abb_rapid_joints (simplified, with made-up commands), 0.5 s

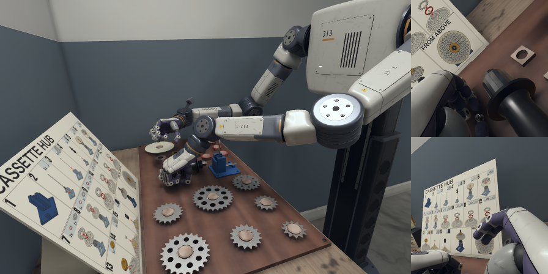R joints 19 26 1 71 106 -54 -25, 632 -252 942, 18 90 -39, 93 -3 36, 50, tips 15 14 124, 24 79 126, 6 80 125, -10 40 66, -22 39 60. L joints 55 -5 -73 52 21 -54 49, 650 -118 826, 4 -1 -100, -96 27 -4, 8, tips 17 -30 106, 18 -62 108, 6 -43 75, -10 -40 66, -22 -39 60. Torso joints 756. Base. Camera 790 477 1210, -37 -87 -34, -91 40 -5
T_ROB_R: MoveAbsJ [19.0,26.0,0.5,71.0,106.2,-53.9,-25.0], v10, fine, tool0;
T_ROB_R: g_MoveTo 50.1;
T_ROB_R: Set_thumb [15.0,14.3,124.3];
T_ROB_R: Set_index [23.8,79.3,125.5];
T_ROB_R: Set_middle [6.3,79.5,125.2];
T_ROB_R: Set_ring [-9.7,40.4,66.2];
T_ROB_R: Set_little [-21.5,39.0,59.8];
T_ROB_L: MoveAbsJ [54.8,-5.3,-72.6,52.0,21.2,-54.2,49.5], v10, fine, tool0;
T_ROB_L: g_MoveTo 7.5;
T_ROB_L: Set_thumb [17.5,-30.3,106.2];
T_ROB_L: Set_index [17.8,-62.5,107.6];
T_ROB_L: Set_middle [6.1,-43.2,74.5];
T_ROB_L: Set_ring [-10.0,-39.9,66.3];
T_ROB_L: Set_little [-21.6,-39.3,60.1];
Set_torso [756.3];
Set_base [0.0,0.0,0.0];

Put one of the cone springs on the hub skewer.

T_ROB_R: g_MoveTo 50.2;
T_ROB_R: Set_thumb [15.2,13.8,124.3];
T_ROB_R: Set_index [23.8,79.8,125.5];
T_ROB_R: Set_middle [6.3,79.6,125.2];
T_ROB_R: Set_ring [-9.8,40.6,65.7];
T_ROB_R: Set_little [-21.2,39.0,59.5];
T_ROB_L: MoveAbsJ [54.8,-5.3,-72.7,51.9,21.1,-54.0,49.5], v10, fine, tool0;
T_ROB_L: g_MoveTo 2.9;
T_ROB_L: Set_thumb [17.5,-30.5,106.1];
T_ROB_L: Set_index [19.1,-55.0,107.6];
T_ROB_L: Set_middle [6.0,-43.4,75.1];
T_ROB_L: Set_ring [-9.3,-40.0,66.0];
T_ROB_L: Set_little [-21.4,-39.3,60.3];
Set_base [0.0,0.1,0.0];
